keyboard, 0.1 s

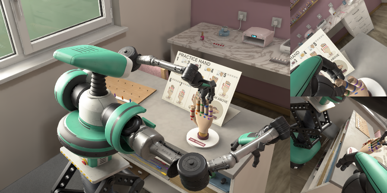R 336 862 913, 1 100 1, -70 0 71, 65, tips 15 7 124, 24 87 126, 7 87 125, -10 41 66, -21 39 60. L 244 810 1245, 3 100 3, -70 4 -71, 9, tips 14 -35 124, 24 -59 125, 6 -59 125, -10 -43 56, -22 -42 51. Base. Camera 1037, -3 52 85, 100 5 0

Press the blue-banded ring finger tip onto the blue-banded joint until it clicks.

L> x9
